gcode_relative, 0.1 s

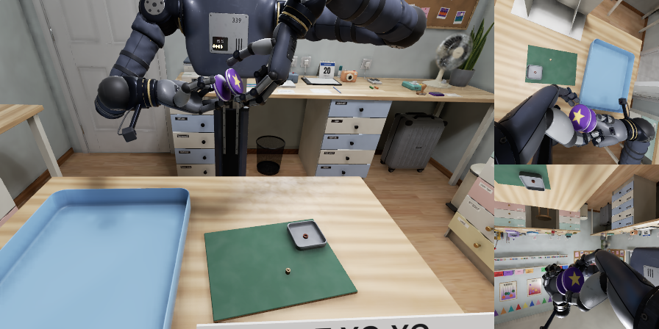R 485 1 352, 25 83 50, -56 55 -62, 48, tips 16 18 123, 23 83 128, 7 80 125, -10 43 56, -22 42 51. L 497 42 373, -25 -83 -49, -59 -27 76, 66, tips 15 -6 125, 24 -87 126, 7 -87 126, -10 -40 66, -21 -40 59. Base. Camera 1038 56 504, -85 2 -52, 0 100 4

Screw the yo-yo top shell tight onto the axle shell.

T1 G91 G1 X0.0 Y0.0 Z0.0 A-2.6 B-9.8 C-5.6 S33.5
T2 G91 G1 X-0.2 Y-1.0 Z0.3 A2.5 B7.2 C4.7 S65.9
